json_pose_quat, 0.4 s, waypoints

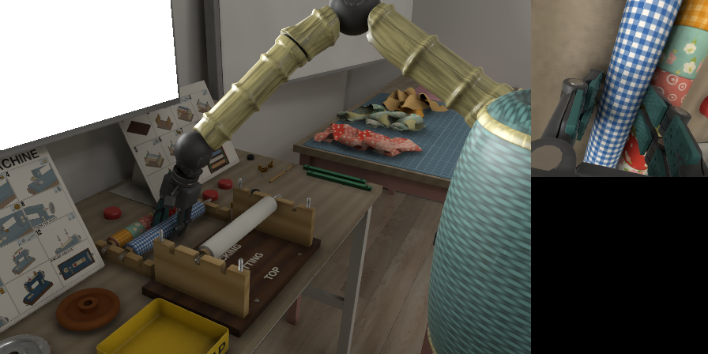R 812 120 774, 34 5 -94, 93 10 35, 48. Base. Camera 19 851 1394, 52 -75 -41, -81 -59 4
{"arm": {"position": [0.812, 0.120, 0.774], "rotation": [0.115, 0.656, 0.734, 0.133], "gripper": 0.048}, "base": [0.000, 0.000, 0.000]}

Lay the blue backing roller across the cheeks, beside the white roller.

{"arm": {"rotation": [0.116, 0.656, 0.735, 0.129], "gripper": 0.029}}
